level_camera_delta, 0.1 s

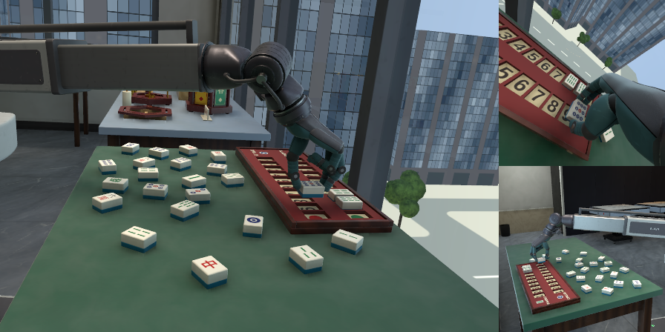R 138 240 741, -1 100 1, 98 0 22, 38, tips 15 18 122, 24 71 123, 7 71 123, -8 29 64, -17 31 56. Base. Camera 306, 2 28 96, 100 -9 0

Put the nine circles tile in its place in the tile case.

R500517501500500500485t502510498i500494499m500496499r500500499l500500501 B500500500
